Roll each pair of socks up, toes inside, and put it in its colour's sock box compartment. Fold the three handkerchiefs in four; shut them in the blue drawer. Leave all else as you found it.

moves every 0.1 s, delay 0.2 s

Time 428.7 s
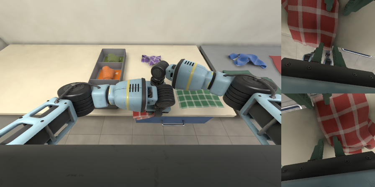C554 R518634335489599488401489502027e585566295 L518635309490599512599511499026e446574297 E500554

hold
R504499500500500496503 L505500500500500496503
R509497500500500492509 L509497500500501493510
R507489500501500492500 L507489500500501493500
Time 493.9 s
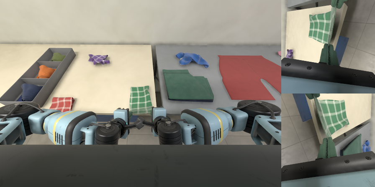C554 R514619307487573568501432573002e597580284 L488619303525571566499568427002e399581285 E500554

R500487496487500500500 L501487496487500500500
R500488496487500500500 L500487496487500500500e500485508
R500488496487500500500 L500487497487500500500
R500487496487500500500 L500487497487500500500
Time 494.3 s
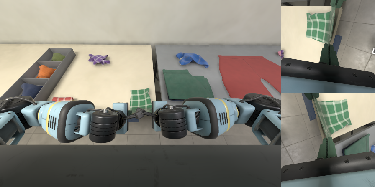C554 R515613305487584552501447585002e598576286 L488613302524583551499553415002e399576288 E500554

R500487496487500500500 L501487496487500500500
R500488497487500500500 L500488496487500500500
R500488497487500499500 L500488496487500500500
R500488496487500500500 L500488497487500499500
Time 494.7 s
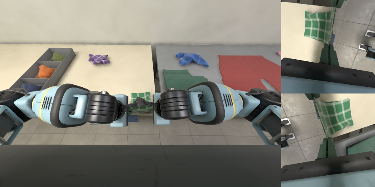C554 R514607303487593535502465594002e597573288 L488608300524591534499535406002e399571290 E500554

R500489497490500500500 L500490497490500499500
R500493498493500500500 L500493498493500500500
R500496498496500500500 L500496499496500500500
R500499499
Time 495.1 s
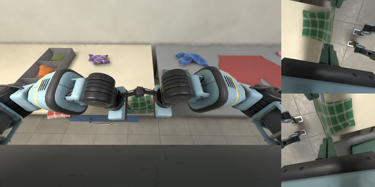C554 R514603302487597519502481598002e596570290 L488603298524595519499519402002e399569291 E500554

hold
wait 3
R500501501
hold
hold
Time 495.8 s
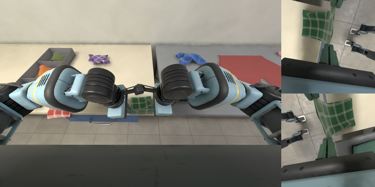C554 R514602301487598517502483599002e596570290 L488602298524596516499517401002e399568291 E500554

hold
hold
hold
R500500503499500500500 L500500504498500500500
R500500508497500500500 L500500508497500500500
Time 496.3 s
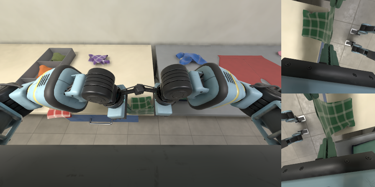C554 R514602302487598517502483599002e596570290 L488602298524596516499517401002e399568291 E500554

R500501512495499500500 L500501512496500500500
R500501515494499500500 L500502514495500500500
R499501516494500500500 L500502516494500500500
R499502516495500500500 L499502516494500500500
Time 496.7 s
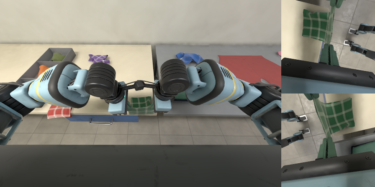C554 R515603305487598512501488599002e596570290 L488603302524596512499512401002e399568291 E500554

R500504515495500500500 L499503515495500500500
R500505515496500501500 L500505514496500500500
R500507514496500501500 L500507514496500500500
R500509514496500500500 L500509513496500500500
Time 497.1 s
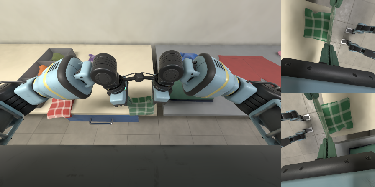C554 R514604313486599503501497600002e594570291 L488604310524597503499503400002e401568292 E500554

R500510514496500500500 L500511513496500500500
R500511513496500500500 L500512513496500500500
R500512513496500500500 L500512512496500500500
R500512512497500500500 L500511512497500500500
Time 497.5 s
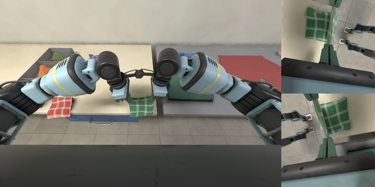C554 R515608319486599497501503600002e592571291 L488609315524597497499497400002e403570292 E500554

R500512512497500500500 L499512512497500500500
R500512512497500500500 L499512511497500500500
R500513511497500500500 L499513511497500500500
R500513511498500500500 L499513511497500500500
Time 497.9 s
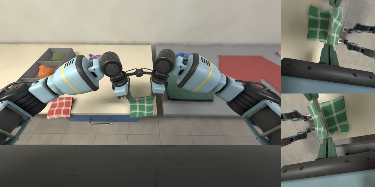C554 R515613324486599492501508600002e589572292 L488614320524597492498492400002e405571293 E500554

R500513511498500500500 L500513510497500500500
R500513511497501500500 L500513510497499500500
R499514510497501500500 L499514510
R499514510497500500500 L499514509498500500500
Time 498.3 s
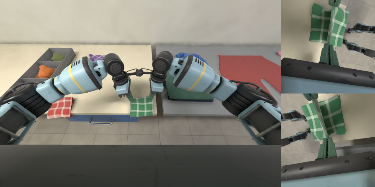C554 R515619329485598488501512599002e586574292 L488619325524596487499487401002e408573293 E500554

R500514510 L499514509497500500500
R500514510498500500500 L500514509
R501514510497500500500 L500514509498500501500
R500514509 L500514509498500501500e509500503
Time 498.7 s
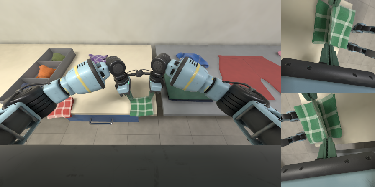C554 R514625333485598484501516599002e582575293 L488626329524596484499484401002e411575293 E500554

R500514509498500500500 L499514509498500500500
R500514508498500499500 L500514508498500500500
R500512507 L500512505498500500500
R501509505499500500500 L499509503
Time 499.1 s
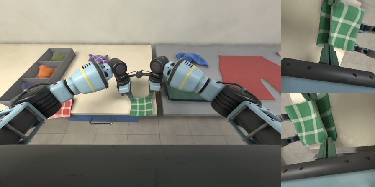C554 R515630337485597481501520598002e579576293 L488631332524595481499481402002e414576294 E500554

L499504502
hold
hold
hold
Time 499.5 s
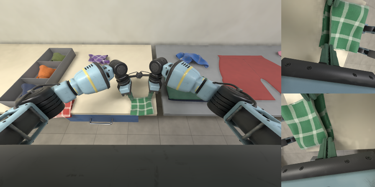C554 R515634338485597479501521598002e576577294 L488634333524595480499480402002e416577294 E500554

R500502499 L499503500
R500503497e502498500 L499505500499500501500
R500503496500501499500 L499506499
R500502497 L499507499
hold
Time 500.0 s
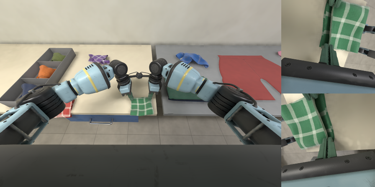C554 R515635338486597480501521598002e576577294 L488634334524595479499479402002e416577294 E500554

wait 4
R500501500
L499506498
R500502500
L499506499
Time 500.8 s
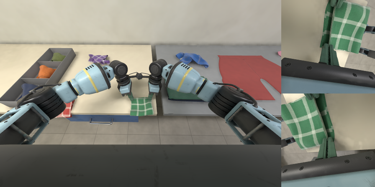C554 R515635337486597480502521598002e577577293 L488635334524595479499479402002e417577294 E500554

R500503500 L499506499
R500500501 L499500499
hold
hold
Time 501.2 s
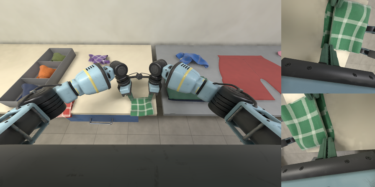C554 R515635337486597480502521598002e577577293 L488635334524595479499479402003e417577294 E500554

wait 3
R500501500
R500502500
R500502498
R500501496
R500501495
R500501495
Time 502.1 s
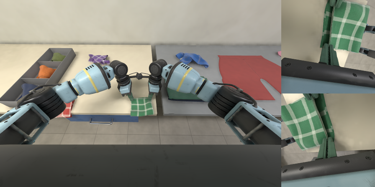C554 R515635337486597480502521598002e577577293 L488635334524595479499479402002e417577294 E500554

hold
hold
hold
hold
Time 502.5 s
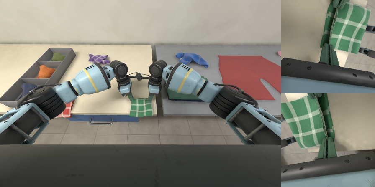C554 R514635335486597480502521598002e578578293 L488635334524595479499479402002e417577294 E500554

R500499501 L499500500
R500497501500499500500 L499499501
R500497501 L499499501501501500500
hold
hold
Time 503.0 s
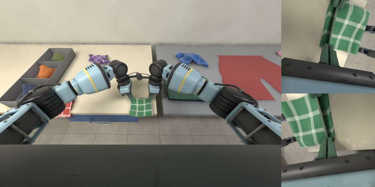C554 R514634335486597480501521598002e578577293 L488634334524595479498479402002e416577294 E500554

hold
R501499503501500500511 L500500503502499501511
R500499506503500501524 L500500505503499501524
R500499507505501501500 L500499507504499500500
R500499506505501500500 L500499506504500500500
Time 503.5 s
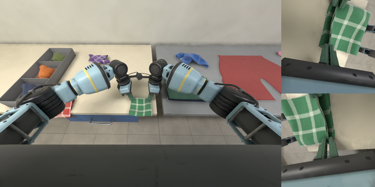C554 R515634336486597481501520598015e578577293 L488634334523595481499481402002e416577294 E500554

R500499504503500500500 L500499504503500500500
hold
hold
hold
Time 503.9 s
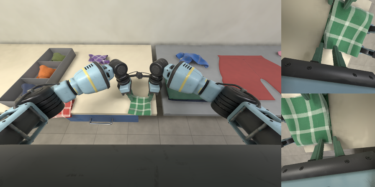C554 R515634338485598486502514599026e579577293 L488634336523596486499486401026e416576294 E500554

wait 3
R500500505503500500503 L500500505503500500503
R500499510506500500507 L501499510507500500507
R500494510507500499500 L500494510508500500500
R500488506508500499503 L500488506508500500503
R500480504507500500500 L500480503507500500500
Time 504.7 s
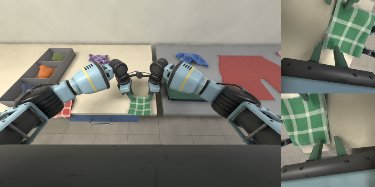C554 R515633340485598490502510599033e579577293 L488634338524597490499490400033e415576294 E500554

R501474502506500501500 L499475501506500500500
R504473500506500501500 L496474500506500501500
R508476499506500501500 L491477498506500501500
R514478499507500501500 L486478497506500501500
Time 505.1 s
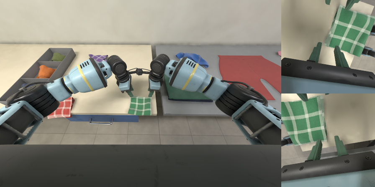C554 R515624342486599502502498600036e584573293 L488624340524597502499502400036e411572295 E500554

R518480498507500502500 L483479496506500502500
R517485497505500502500 L485483497505500502500
R513490497503500501500e517493495 L488488498504500501500
R507495499 L493495499
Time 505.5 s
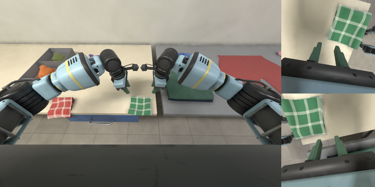C554 R521615341483598512502488599036e594571290 L482615339522597511499512401036e403569293 E500554

L497499500
hold
hold
hold
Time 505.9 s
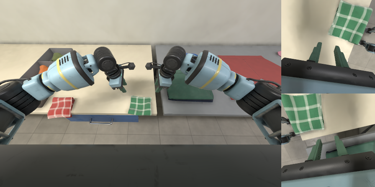C554 R524613341483598514502487599036e596569290 L479613339521597514499514401036e401568292 E500554

hold
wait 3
R504497496501503500500 L496497497501497500500
R510494492501507500500 L491494493501493501500
R517492488501511500500 L486491489501489502500e486493495
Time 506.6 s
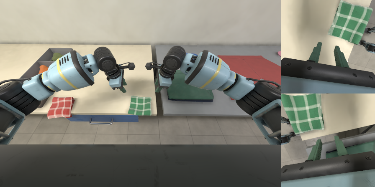C554 R524612340483598514503486599036e597569289 L479613338521597514500514401036e400568292 E500554

R522490486501514500500 L483490486501486502500
R525489485502515499500 L481489484501485501500
R524490485502515499500 L481489485501485501500
R519492487501512500500 L484491488500487502500
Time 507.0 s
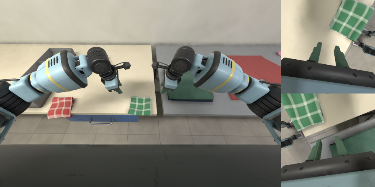C554 R533608335487597520522484596036e606568285 L471609333515597520519517403036e393566289 E500554

R513494491500509500500 L489494491500491502500
R507497496 L495496495
R502499499 L498499499500499500500
R500500500500500500500
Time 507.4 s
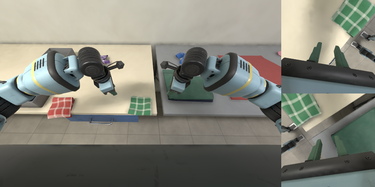C554 R539606330490597522535482592036e611567282 L466605329511597522532518407036e390565287 E500554

hold
hold
B501502500
B503505500
B505508500
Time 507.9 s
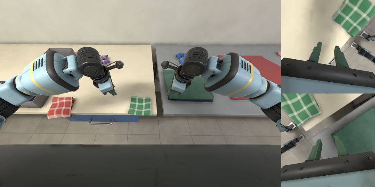C554 R539606330490597522535482592036e611567282 L466606329511597522532518407036e390565287 E500554

R499500501 B507512500
B510516500
B512519500
B513522500
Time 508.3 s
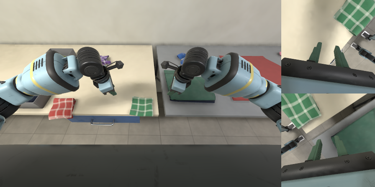C554 R539606330490597522535482592036e610567282 L466606329511597522532518407036e389565288 E500554

B515524500
B517527500
B518530501
B519532501
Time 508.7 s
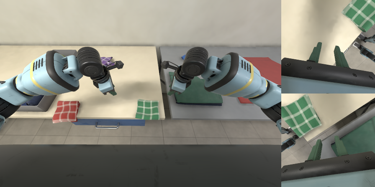C554 R539605330490597522535482592036e609567283 L466606329511597522532518407036e388565288 E500554

B521534500
B522535500
B523537500
B523538500
